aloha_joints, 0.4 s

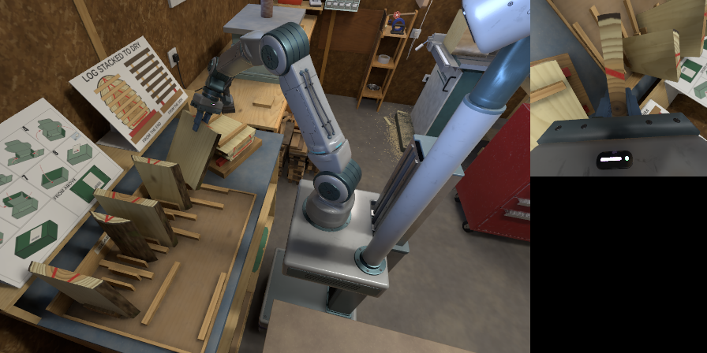R joints 20 29 -15 96 47 67 -27, 575 -164 257, 29 49 -82, 40 72 57, 22. Torso joints 599. Base. Camera 160 547 844, 14 -67 -73, -97 -23 2
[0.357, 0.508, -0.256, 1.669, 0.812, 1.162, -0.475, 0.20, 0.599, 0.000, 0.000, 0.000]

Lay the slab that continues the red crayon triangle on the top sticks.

[0.528, 0.507, -0.212, 1.849, 1.108, 1.127, -0.665, 0.00, 0.599, 0.000, 0.000, 0.000]
